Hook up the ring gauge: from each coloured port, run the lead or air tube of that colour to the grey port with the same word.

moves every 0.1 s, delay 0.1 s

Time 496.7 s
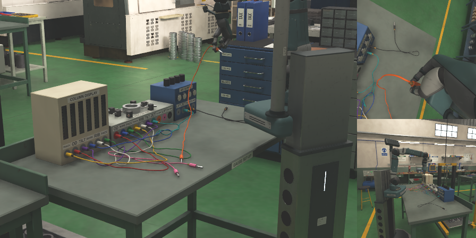C517 R543604867454582466577556531000t508532624i518548624m506545563e613537812

R523512540498521497500
R525512538498520497500
R527511537499520497500
R529511536499520497500
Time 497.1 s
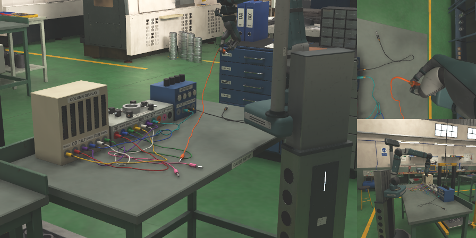C517 R554609885450583478585553505000t508532624i518548624m506545563e609539820

R531511534498520497500
R532511532498519497500
R533511530498519497500
R535511528498519497500
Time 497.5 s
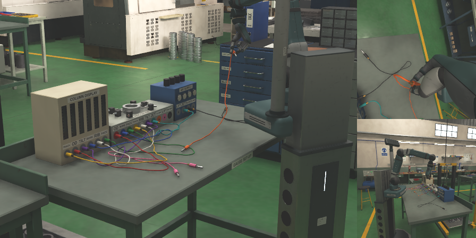C517 R568614901449585490585549478000t508532624i518548624m506545563e608540829

R537510527499519497500
R538510525498518497500
R539510523498518497500
R537511520498517497500
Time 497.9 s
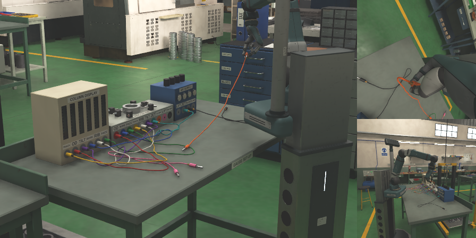C517 R585618913451587501577544454000t508532624i518548624m506545563e610543837

R525514511497514497500
R507517501496510496500
R484517489496503496500t506510497i501492496
R466515479497497497500t505505499i500496498
